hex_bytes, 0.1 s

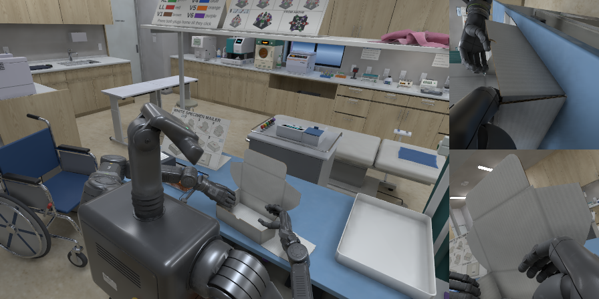R 193 696 818, -68 29 68, 53 -45 72, 45, tips 15 16 125, 21 76 126, 4 76 126, -12 77 122, -24 80 109. L 38 747 952, 43 72 54, -78 0 62, 35, tips 15 -23 125, 21 -73 125, 4 -73 126, -13 -71 122, -27 -74 109. Base. Camera 788, 2 45 89, 100 -4 0

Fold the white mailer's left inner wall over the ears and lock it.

7F58337FA8008008008A6800800800800800800800800800800800800800800800800800800800800800A598008008008008008008008107FA800800800800800800800800800
